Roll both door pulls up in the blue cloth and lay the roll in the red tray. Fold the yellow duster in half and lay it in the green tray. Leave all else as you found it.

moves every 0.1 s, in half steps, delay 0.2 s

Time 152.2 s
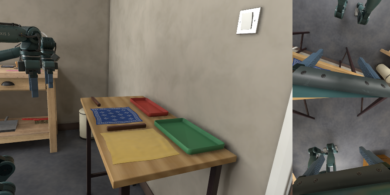C515 R393552440500600500555500416110e361503372 L374560510500600499446500584110e321517563

hold
R500496500 L500496500
R500486500e500486500 L500486500e500486500
R500470500e500470500 L500470500e500470500
R500458500e500460500 L500458500e500460500
R500450500e498454501 L500450500e501456498
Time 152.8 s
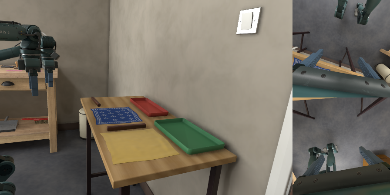C515 R393549440500600500555500416110e361500372 L374556510500600499446500584110e321513563

R500452500e498454501 L500450500e501454498
R500458500e500458500 L500458500e500458500
R500462500e500460500 L500462500e500460500
R500462500e500462500 L500462500e500462500
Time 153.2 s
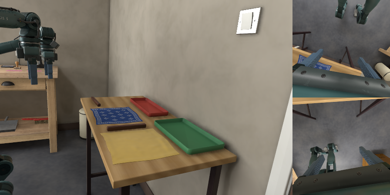C515 R393538440500600500555501416110e361490372 L374546510500600500446500584110e321504563

R500462500e500462500 L500462500e500462500
R500462500e500462500 L500462500e500462500
R500462500e500462500 L500462500e500462500
R500462500e500462500 L500464500e500462500
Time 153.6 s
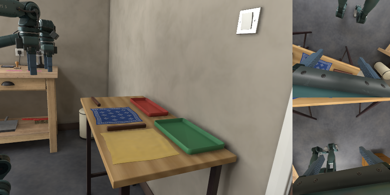C515 R393530440500600500555501416110e361481372 L374537510500600499446500584110e321495563

R500464500e500462500 L500464500e500462500
R500468500e502464499 L500466500e499464502
R500476500e505470497 L500476500e501470502
hold
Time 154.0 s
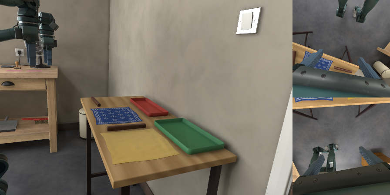C515 R393522440500600500555500416110e361473372 L374529510500600499446500584110e321487563

hold
hold
hold
hold
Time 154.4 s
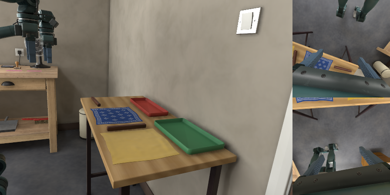C515 R393521440500600500555501416110e361471372 L374528510500600499446500584110e321485563

L500498500
B502498500
B505495499
B509491498
B513488496
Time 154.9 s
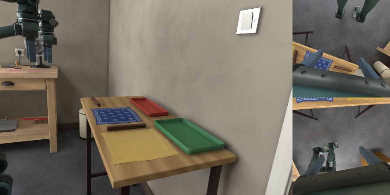C515 R393520440500600500555500416110e363471372 L374528510500600499446500584110e323485563

B516484496
B519481495
B522478495
B526476494
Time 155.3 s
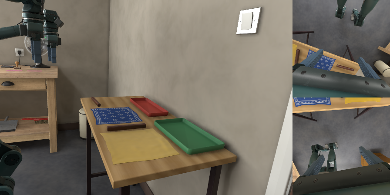C515 R401520437500600500554500416110e371471369 L383528507500600499447500585110e333485561

B528473493
B531470492
B533468492
B534466491
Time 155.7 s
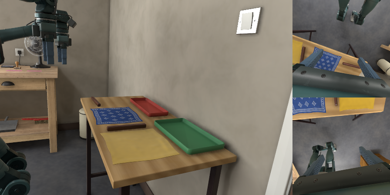C515 R416520432500600500552500415110e385471364 L400528502500600499449500586110e352485556

B536464491
B537463491
B538462491
B539462490
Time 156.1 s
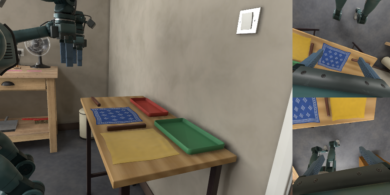C515 R437520423500600500550500413110e404471356 L422528494500600499451500587110e376485549

B540462490
B539462490
B539462490
B538462491
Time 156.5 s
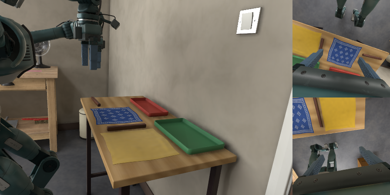C515 R459520414500600500547501412110e424471347 L447528485500600499454500589110e402485542

B537463491
B535465491
B534467491
B532469492
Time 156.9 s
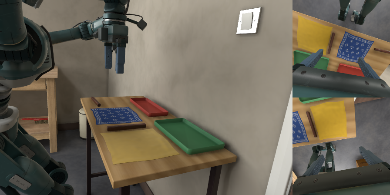C515 R481521404500600500544501410110e444471338 L470528475500600500456500590110e427485533

B530471493
B527474494
B524476494
B521479494
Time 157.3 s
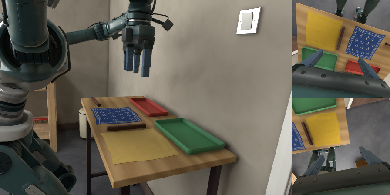C515 R498521395500600500542501409110e459471331 L489528467500600500458500591110e447485526

B518482495
B515486497
B511489498
B508493498
